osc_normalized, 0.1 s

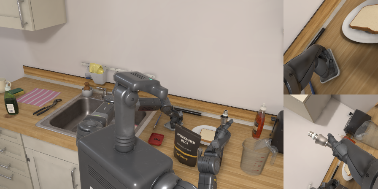R 517 -40 243, 55 80 26, 81 -58 7, 0, tips 64 97 78, 23 43 57, 5 43 52, -12 41 46, -28 38 49. L 667 275 0, 2 0 -100, -100 1 -2, 3, tips 18 -34 106, 18 -61 107, 7 -44 74, -10 -40 66, -21 -39 59. Base. Camera -418 -475 865, 64 62 -45, 70 -71 2

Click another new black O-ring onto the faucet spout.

[0.000, 0.000, 0.000, 0.000, 0.000, 0.000, 1.00, 0.000, 0.000, 0.000, 0.000, 0.000, 0.000, 0.000, 0.000, 0.000, 0.000, 0.000, 0.000, 0.000, 0.000, 0.000, 0.001, -0.001, -0.009, 0.000, 0.000, 0.000, 0.93, 0.000, 0.000, 0.000, 0.000, 0.000, 0.000, 0.000, 0.000, -0.007, 0.000, 0.000, 0.000, -0.001, 0.000, -0.010, 0.000, 0.000, 0.000]
